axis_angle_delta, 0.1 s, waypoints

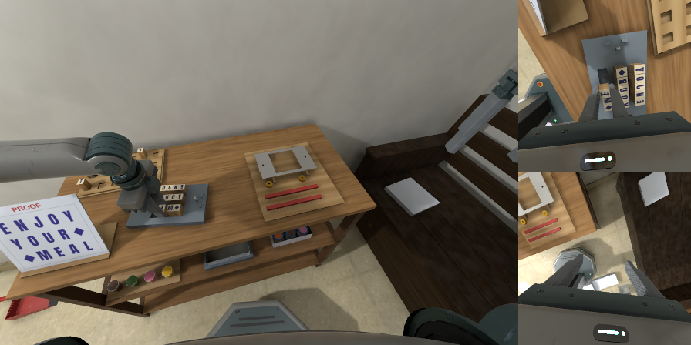R 388 -473 326, 0 0 -100, -30 -96 0, 102. L 456 276 58, 9 0 -100, 100 0 9, 23. Base. Camera 131 -6 591, 65 -4 -76, -6 -100 0

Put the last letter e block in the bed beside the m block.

right position: 0.0 0.0 -0.1; rotation: -0.03 0.08 1.00 0.6
left position: 0.3 -0.1 -0.3; rotation: 0.07 1.00 0.01 4.6; gripper: 1.3
base: 0.0 0.0 0.0
